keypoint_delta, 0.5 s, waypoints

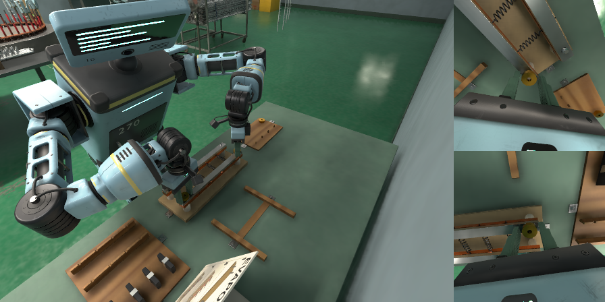R -146 597 490, 0 100 0, -53 0 -85, 38. L 29 596 710, 0 100 0, 1 0 100, 38. Base. Camera 674, -1 65 76, 100 2 0

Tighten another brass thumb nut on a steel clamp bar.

R500499500438501499562501501 L500500500447500467551501531 B500500500
